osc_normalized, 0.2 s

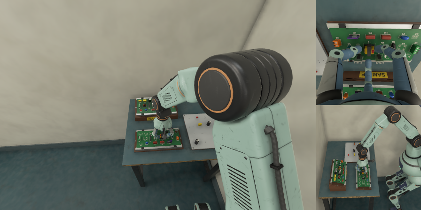R 421 152 55, -3 -2 -100, 49 87 -3, 37, tips 0 -27 147, 23 13 147, -23 13 146. Base. Camera 55 205 685, 68 -5 -73, -7 -100 0

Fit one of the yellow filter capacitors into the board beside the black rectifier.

[0.007, -0.113, 0.076, 0.000, 0.000, 0.000, 0.48, 0.000, 0.000, 0.000, 0.000, 0.000, 0.000, 0.000, 0.000, 0.000, 0.000, 0.000, 0.000]
